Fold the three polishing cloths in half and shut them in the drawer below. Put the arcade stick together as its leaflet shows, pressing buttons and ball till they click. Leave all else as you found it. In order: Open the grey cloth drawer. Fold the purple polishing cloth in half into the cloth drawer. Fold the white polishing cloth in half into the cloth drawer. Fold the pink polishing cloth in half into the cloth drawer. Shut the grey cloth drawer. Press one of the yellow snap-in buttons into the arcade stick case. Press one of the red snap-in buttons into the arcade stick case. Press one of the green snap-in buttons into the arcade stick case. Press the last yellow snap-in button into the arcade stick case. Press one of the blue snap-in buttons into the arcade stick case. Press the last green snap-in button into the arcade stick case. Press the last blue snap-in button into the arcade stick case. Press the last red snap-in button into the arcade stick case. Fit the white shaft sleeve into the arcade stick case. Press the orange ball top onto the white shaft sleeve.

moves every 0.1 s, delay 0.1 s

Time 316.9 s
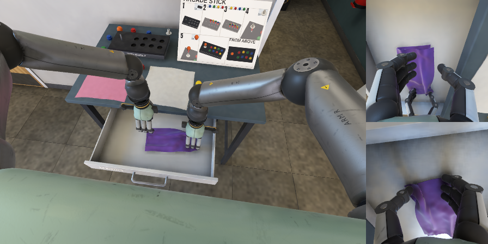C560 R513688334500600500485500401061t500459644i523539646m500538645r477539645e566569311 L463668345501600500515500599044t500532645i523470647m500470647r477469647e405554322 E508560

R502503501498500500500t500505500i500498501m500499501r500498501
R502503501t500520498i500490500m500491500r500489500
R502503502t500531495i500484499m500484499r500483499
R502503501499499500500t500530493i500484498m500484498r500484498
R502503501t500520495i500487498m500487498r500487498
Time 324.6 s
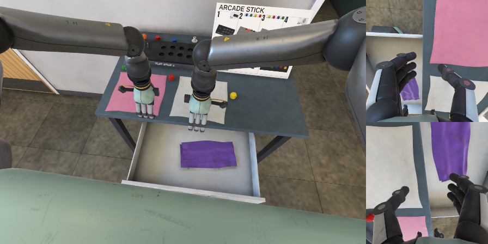C560 R517653342500600500485500401081t500453645i523552647m500551647r477552647e574545312 L467651353501600500515500599046t500532645i523469647m500469647r477469647e407545323 E508560

R528499531i500489500m500489500r500489500 L535500526
R530499534t500503500i500489500m500489500r500488500 L538501528
R530499535t500504500i500489500m500488500r500488500 L538501528
R528500533501499500500t500506500i500494500m500495500r500495500 L537500527
R526499531t500508500i500495500m500495500r500495500 L535500526501499500500
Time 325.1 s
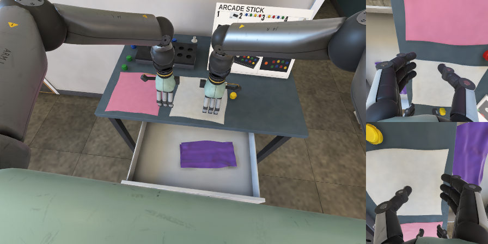C560 R532653360500600500485500401058t500458645i523536647m500534647r477535647e576545311 L486652368500600499515500599046t500533645i523469647m500469647r477469647e429548329 E508560

R523499525t500505500i500496500 L529500521
R518499521t500505500 L524500517
R513500515 L516500512
R508499510t500509498i500495499m500495499r500495499 L511500508
R505499504t500502500i500499500m500499500r500499500 L505499504
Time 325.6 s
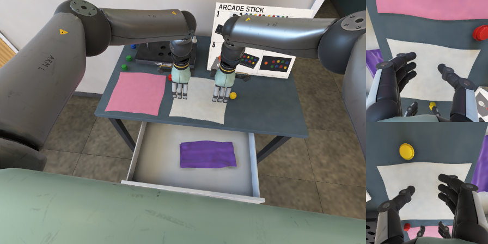C560 R542653372500600500486500401048t500465645i523532647m500531647r477532647e573547312 L499652378500600500514500599046t500533645i523469647m500469647r477469647e450551329 E508560

R501499500t500501500 L501499500
Ri500501500
Rm500501500r500501500
Rm500501500
hold
L499499498
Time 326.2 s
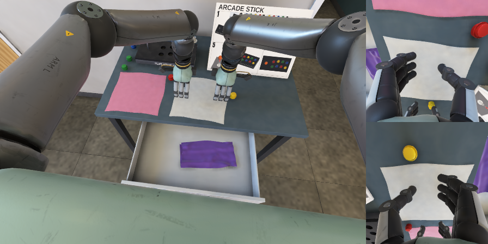C560 R543653373500600500486500401045t500468645i523530647m500531647r477531647e572547312 L501652379500600500515500599046t500533645i523469647m500469647r477469647e453552329 E508560

R499499498
hold
hold
hold
R500504498500501500500 L499503499500501500500
R501508497500502500500 L499508500500502500500
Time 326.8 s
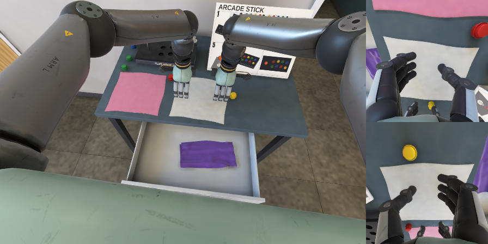C560 R542653373500600500486500401045t500468645i523531647m500531647r477531647e572547312 L500653379500600500515500599046t500533645i523469647m500469647r477469647e453552329 E508560

R501512496500503500500 L500511500500503500500
R501513496500503500500 L500512501501503500500
R500514496500503500500 L500513500501503500500
R500512497 L500512500500503500500
R500511497500501500500 L500510499
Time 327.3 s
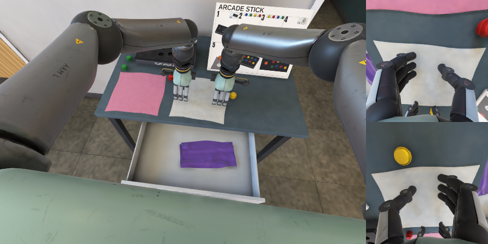C560 R543661372500600500481500402045t500468645i523531647m500531647r477531647e572553312 L501660380500600500521500598046t500533645i523469647m500469647r477469647e456556328 E508560

R500509498 L500508498
R500506498 L500506498
R500504498 L499504499
hold
hold
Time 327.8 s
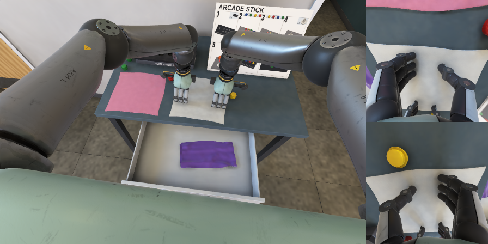C560 R543664372500600500480500402045t500468645i523530646m500531647r477531647e571555312 L501663381500600500521500598046t500532645i523469646m500469646r477469646e458559328 E508560

R500501498t500503500i500497500m500497500r500496500 L499501497t500496500i500503500m500503500r500503500
R500501497t500505500i500495500m500495500r500495500 L499500496t500495500i500505500m500505500r500505500
R500500496t500505500r500495500 L499500495
R500500496t500505500i500496500m500495500r500495500 L499501496t500495500i500505500m500505500r500505500
R499500497t500505500i500496500m500495500r500495500 L499501496t500495500i500505500m500505500r500505500
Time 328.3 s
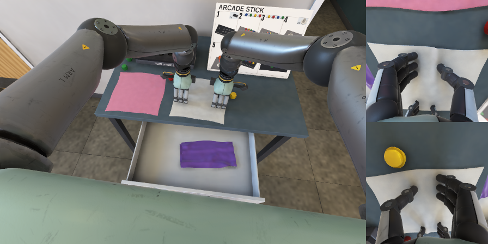C560 R542664371500600500480500402037t500472645i523526646m500527646r477527647e571555312 L501663380500600500521500598040t500530645i523473646m500473646r477473646e457559328 E508560

R499500497t500505500i500496500m500495500r500495500 L499501495t500494500m500505500r500505500
R499500497t500505500i500496501m500495500r500495500 L498501495i500505500m500505500r500505500
R499500496t500505500i500496501m500495500r500494500 L498501495t500499499i500505500m500505500r500505500
Rt500505500i500496500m500495500r500494500 L498501494i500505500m500505500r500505500
R499501497t500505500i500495500m500495500r500494500 L499501494i500505500m500505500r500505500
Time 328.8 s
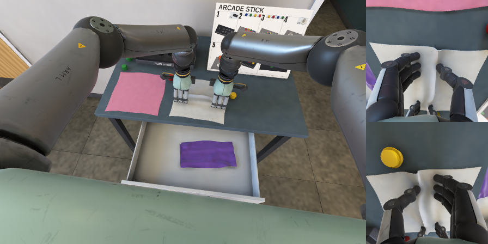C560 R542664370500600500480500402024t500478645i523521647m500520647r477520647e573555312 L500663378500600501521499598030t500529645i523479647m500481646r477481646e454558329 E508560

R499501496t500505500i500495500m500495500r500494500 L499501495i500505500m500505500r500505500
R499501496t500505500i500495500m500495500r500494500 L499501496t500499500i500505500m500505500r500505500
R499501497t500505500i500495500m500495500r500494500 L499500496t500500501i500504500m500505500r500505500
R499501497t500506500i500495500m500495500r500494500 L499500496i500505500m500505500r500505500
R499501497t500506500i500495500m500495500r500494500 L499501496t500499500i500505500m500505500r500505500
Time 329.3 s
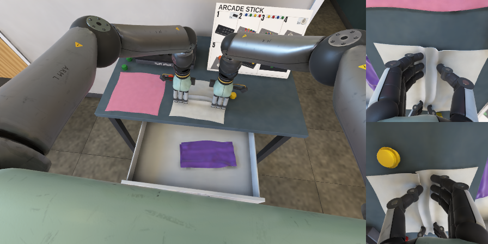C560 R542664369500600500480500402013t500483645i523515647m500514647r477514647e573555312 L500663377500600500521500598025t500530645i523485646m500487647r477488646e453558329 E508560

R499501496t500506500i500495500m500494500r500493500 L499501496i500505500m500505500r500505500
Rt500501499i500495500m500494500r500493499 L499501496i500505500m500505500r500505500
Ri500495500m500494500r500493499 Lt500498499i500505500m500505500r500505500
Ri500495500m500494500r500494500 Lt500498499i500505500m500505500r500505500
Ri500495500m500494500r500495500 Li500506500m500506500r500505500
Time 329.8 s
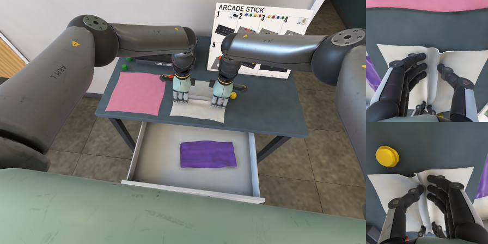C560 R541664368500600500480500402004t500485645i523509647m500507647r477505647e574554312 L500663376500600500521500598020t500531645i523490647m500494647r477494647e452558329 E508560

Ri500494500m500494500 Li500506500m500506500r500505500
Ri500494500 Li500502499m500501499r500501499
Rt500502499i500499499m500499499r500498499 Lt500494499i500504498m500502498r500502498
Rt500507498i500498498m500497498r500496498 Lt500490498i500506497m500504498r500504498
Rt500511496i500497497m500495497r500494497 Lt500488497i500506498m500505498r500505498
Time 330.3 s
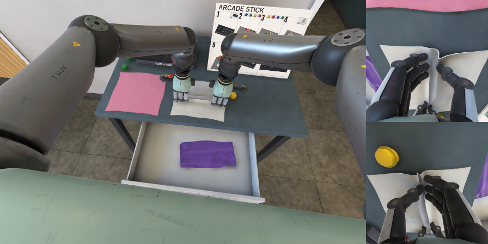C560 R541664368500600500480500402000t500484645i523502646m500502647r477500646e574554312 L500663376500600500521500598011t500527644i523494646m500499646r477500645e453558329 E508560

Rt500512495i500496498m500494497
Rt500511496 Lt500493498i500503499m500503499r500503499
Rr500497499 Lt500495499i500503499m500504499
Lr500502500
Li500502500
Lt500496499i500502500
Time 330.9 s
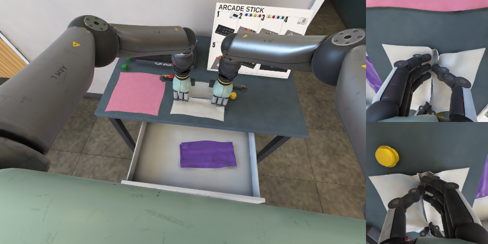C560 R541664368500600500480500402000t500487644i523499644m500503647r477496645e574554311 L500664376500600500521500598000t500519643i523501644m500501646r477505644e452558329 E508560

Lt500495499
hold
R501501497 L499499499i500501500
R501499497 L499498499i500501500
R501497497e497497500 L499496498
R500495498 L500494498i500501500
R500493498 L500493499t500496499i500501500
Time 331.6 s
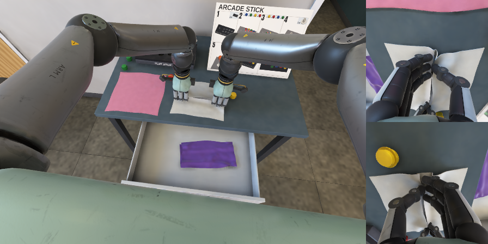C560 R541663367500600500480500402000t500488644i523499644m500504647r477495645e575553311 L500662376500600500521500598000t500518643i523502644m500501646r477505644e452557329 E508560

R500491499 L500492499
R500491499 L500491498t500496499i500501500
R499492498 L500491498
R499493499t500507497m500491496 L499493499t500495499
R500496499 Li500501500
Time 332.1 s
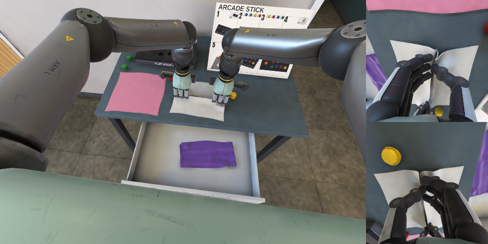C560 R541660367500600500480500402000t500490643i523498644m500505648r477495644e575550311 L500658376500600500521500598000t500518643i523503644m500501646r477505644e451555329 E508560

hold
hold
Rm500492497 L500499498
Li500501500
R500498499
R500495499 L500496498
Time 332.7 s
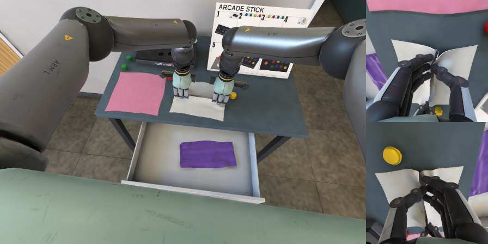C560 R541659367500600500480500402000t500492643i523498644m500504648r477495644e576550311 L500658376500600500521500598000t500517643i523504644m500500646r477505644e451554329 E508560

R500492499 L500492498500499500500
R500489499 L499488498
R500487499500499500500 L499487498
R500484500 L500484498500499500500e502489500
R500481500500499500500t500502499i500502501m500496497r500505501 L500482498
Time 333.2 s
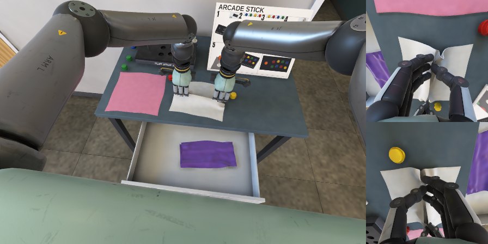C560 R541653368500600500481500402000t500492643i523498644m500504648r477495644e577546311 L500652375500600500519500598000t500517643i523505644m500500646r477505644e449550330 E508560

R500480499500499500500t500498501i500504502m500498498r500508502 L500480498500499500500
R500479499500498500500t500497501m500499499 L499479498500498500500
R499478500m500498499r500504501 L499478498500498500500
R500478500500499500500t500499500 L500479498
R500479500500499500500t500502499i500499499m500496498r500499499 L500480498500499500500
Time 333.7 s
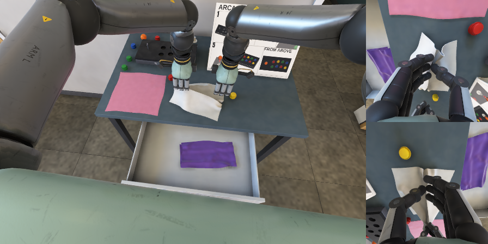C560 R541643368500600500483500401000t500489644i523502646m500505647r477502646e578541310 L500642375500600500517500599000t500517643i523505644m500500646r477505644e447545330 E508560

R500481499500498500500t500506498i500497499m500494498r500497499 L500481498500498500500
R500483499t500508497i500497498m500494497r500497498 L499484498
R500486499t500504499i500499500m500496498r500499500 L499487498
R500489500t500499501i500502501m500498499r500502501 L500489498500499500500
R500492499500499500500t500498501r500503501 L500492498e504493499
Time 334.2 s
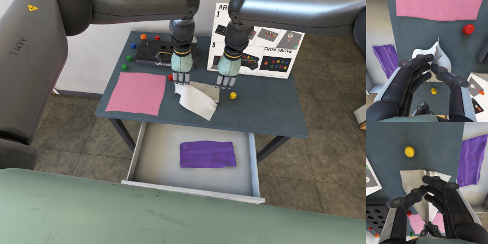C560 R541634369500600500485500401000t500491643i523500645m500505647r477500645e579535310 L500634375500600500515500599000t500517643i523505644m500500646r477505644e445539330 E508560

Ri500502501 L500495499
hold
R500499499
Rt500504498i500499499m500495498r500498499
Rt500508496i500497498m500494497r500496498
Rt500504498i500498499m500496498r500498499
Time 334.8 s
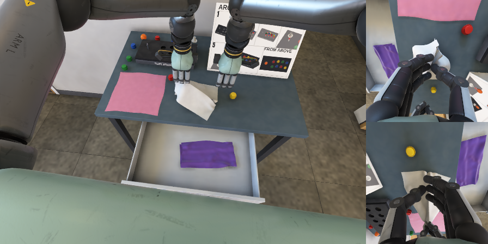C560 R541633369500600500486500401000t500490643i523501645m500504647r477501645e579534309 L500632375500600500515500599000t500517643i523505644m500500646r477505644e446537329 E508560

Rt500499501i500502501m500498499r500502501
Rt500498501
Ri500502501
hold
Rt500502499i500499500m500496498r500499500
Rt500506498i500497499m500495498r500497499
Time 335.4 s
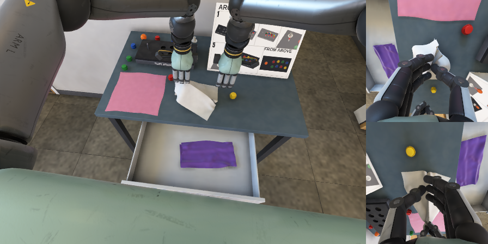C560 R541633369500600500486500401000t500491643i523501645m500504647r477501645e579534309 L500632375500600500515500599000t500517643i523505644m500500646r477505644e446537329 E508560

Rt500503499i500501500m500498499r500501500
Rt500489501i500517502m500511500r500516502
Rt500478502i500533502m500525501r500533502
Rt500471502i500535501m500531500r500535501
Rt500475501
Ri500513499m500516499r500513499
Rt500492499
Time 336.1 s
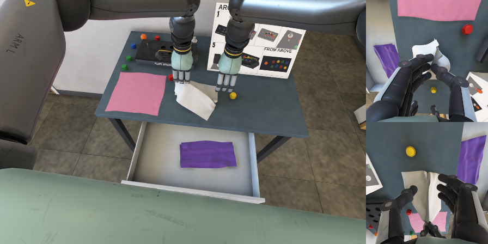C560 R541633369500600500486500401053t500464646i523537647m500534647r477537647e579534309 L500632375500600500515500599000t500517643i523505644m500500646r477505644e446537329 E508560

hold
hold
hold
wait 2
R498502499 L498501498
R495507500 L496504499
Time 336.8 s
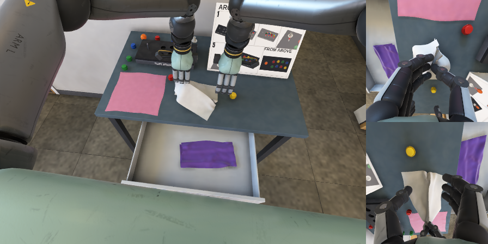C560 R541633369500600500486500401063t500459645i523540647m500540647r477540647e579534309 L500632375500600500515500599000t500517643i523505644m500500646r477505644e446537329 E508560

R492511501 L494507500
R490512502 L493508500
R490512502 L493508499
R491513502 L493508499
R491513501 L494508499
